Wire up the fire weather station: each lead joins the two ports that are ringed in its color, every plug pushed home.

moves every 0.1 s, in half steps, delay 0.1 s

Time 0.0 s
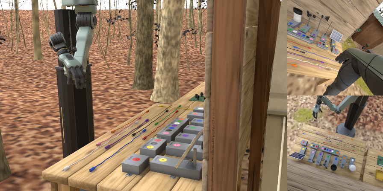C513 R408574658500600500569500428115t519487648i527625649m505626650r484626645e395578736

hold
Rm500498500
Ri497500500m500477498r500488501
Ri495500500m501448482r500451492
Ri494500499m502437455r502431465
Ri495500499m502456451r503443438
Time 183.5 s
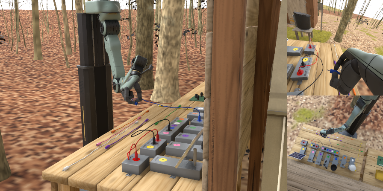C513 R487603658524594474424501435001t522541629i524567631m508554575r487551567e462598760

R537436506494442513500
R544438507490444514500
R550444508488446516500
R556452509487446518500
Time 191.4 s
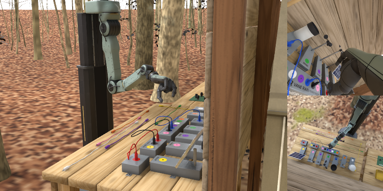C513 R532600682503577437568452445043t518514646i519600646m508553589r487548580e451605788

R429440460497548468500t500499500
R420454456497548468500
R413472451497550468500
R411488449497550468500
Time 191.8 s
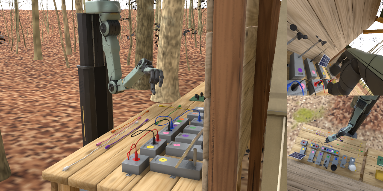C513 R516586674499576435530438427044t518513645i519600646m508553589r487548580e453605786

R413508449497550468500
R413522449497550468500
R417536448497550468500
R419546450497550468500
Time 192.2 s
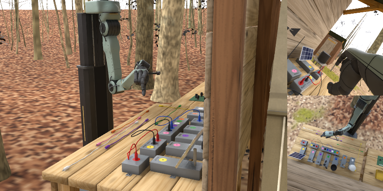C513 R496587664494576435485435426044t518513646i519600646m508553589r487548580e453605784

R424556453497548468500
R428564456499548468500t502500499i500498497
R433570458499550468500t502503493i501494491
R437574459499550468500t503507487i502492487
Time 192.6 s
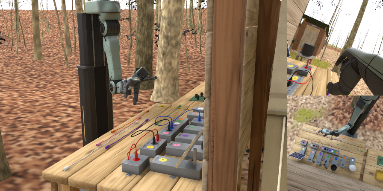C513 R479598654491576436444443440043t519513645i520599646m508553589r487548580e455604779

R440578463499548468500t502510485i502492488
R442582465501548467500t502510490i502491493
R446582466501548467500t501510496i501491498
R448584468499548468500i500497500
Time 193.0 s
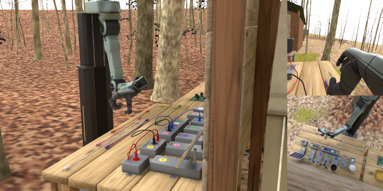C513 R465615646487578439414461468027t522524630i522587631m508553589r487548580e458602769

R453586471499548468500t500502500
R458582476501546467500t499495500i500498499m500500499r500500498
R467570481500536474500t500498500i500498500m500500501r500500499
R478554487500524484500t500503500m500500501
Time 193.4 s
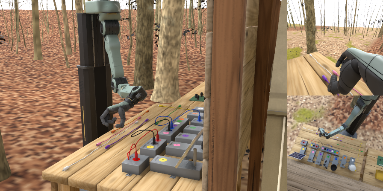C513 R455634640486581442401484502020t522528629i523583630m508553589r487548580e460597755

R489528496501512492500t500502499i500499499m499500500
Rt500501500i500499500r500500501
R500498500
Rt500502500i500498500m500500499r500500499
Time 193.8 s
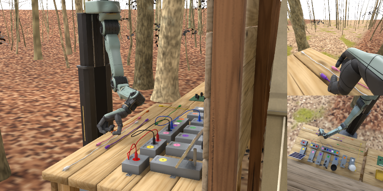C513 R451641638486581444401492513018t522529628i523581630m507553589r487548579e461594751

R500502498t500501500i500499500m501500501r500501500
R500510486500504500500i500499500
R500520472500508500500t501503499i501497499m500500499r500500499
R500526464502510500500t500502500i500501500m499500500r500499500
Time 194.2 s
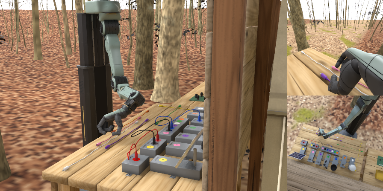C513 R451642637485581444401492514017t522531629i523580630m508552590r487549580e461593749

R500528464502510500500t500501500i500501500
R499526466500508500500m500500501r500500501
R498526474500506498500
R497526482500504498500
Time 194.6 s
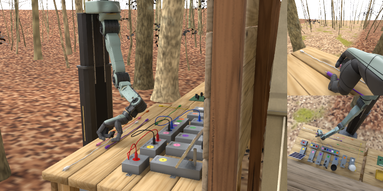C513 R451648630481582446403492521015t522532629i523580630m507552589r487548579e465584736

R498522488
R499516494t500501500i500499500
R498510498502500500500t500504500i500496500
R500506500t500505500
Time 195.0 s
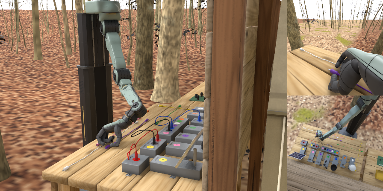C513 R450653626480582446403492523015t522533629i523580630m508552590r487548580e467578729

Ri500495500
Ri501495500
R500500500t500501500i501495500
Rt500502500i501495500
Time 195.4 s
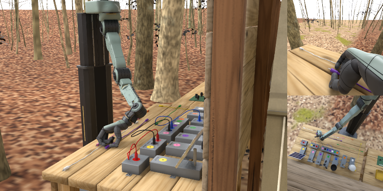C513 R450654626480582446403492523007t522537629i524574630m508552590r487548580e467577728

Rt500502500i500495500
Rt500503500i500495500
Rt500504500i500495500
Rt500501499i500499499
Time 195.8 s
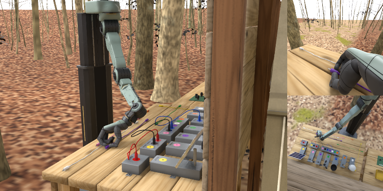C513 R450654626480582446403492523002t522539629i524569631m508552590r487548580e467577728

R500496500t500505498i501495497m500500498r500500498
R500488500t501509496i502491495m500500496r500500496
R500476500t501510496i502490495
R500468500t501508496i501492496m500500496r500500496
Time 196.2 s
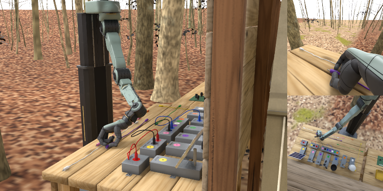C513 R450653626480582446403492523000t522541629i525568631m508552587r487548578e467578728

R500476500t501505498i501495498m500500496r500500497
R500490500m500500496r500500497
Rm500500496r500501497
R500500500m500500496r500501497
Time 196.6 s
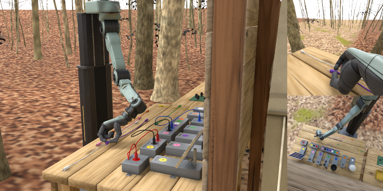C513 R450648626481582446403492523000t522541629i525567631m508553582r487548573e466580731

R500498500
R504482501504494499500m500501497r500501497
R509462505510484500500
R513450508516474500500
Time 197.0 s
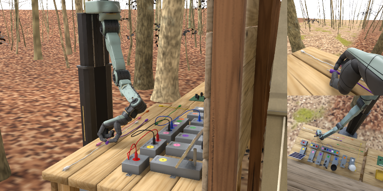C513 R451647626482583447403492521000t522541629i525567631m508553578r487550570e466581732

R518448509522468499500m500501499r500502499
R520444511524462500500t501506497i501494496
R526440512525456502500t501507497i501493496
R531436515527454504500t501508496i501492495
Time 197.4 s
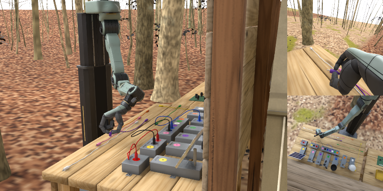C513 R455635629494590458400491496001t522541629i525567631m508554576r487552568e462588740

R537434518525450504500t501509496i501491495
R542434520523448505500t501510495i502490494
R542436522523446507500
R546438521521444507500
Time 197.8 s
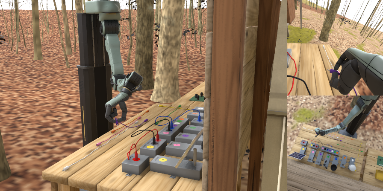C513 R464621633504597475409493459001t522541629i525567631m508554576r487552568e461590743

R550440523519444507500
R552442524516444510500
R555446528514444510500
R555450530512444510500
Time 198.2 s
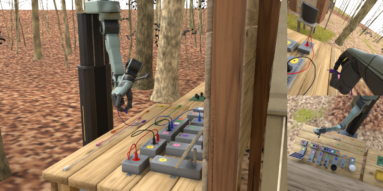C513 R474608639505599491435496424001t522541629i526567631m508554576r487552568e463590743

R559452531508442511500
R564458533506442511500
R566462534504444512500
R567468538502444512500
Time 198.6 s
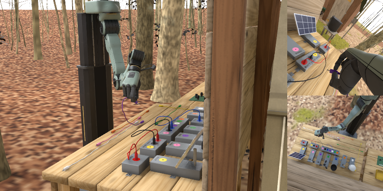C513 R487597646498600498474498403001t522541629i526567631m508554576r487552568e466589743

R569474540498444514500
R571482542496444515500
R573492541494444515500t501509496i501491495
R572502544490444514500i501490494
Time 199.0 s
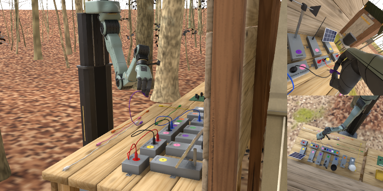C513 R503591654488599494517496402001t522541629i526567631m508554576r487552568e470590746

R572512544488446514500t501510495
R570520544486446514500
R567530542482446515500
R563538541480448515500
